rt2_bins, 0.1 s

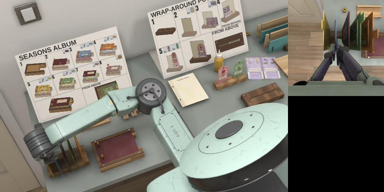R 654 380 158, 45 -3 -89, -5 -100 1, 1. Base. Camera -224 288 1337, 62 -19 -76, -39 -92 -9

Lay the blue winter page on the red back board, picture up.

0 128 128 130 128 128 128 255 128 128 128
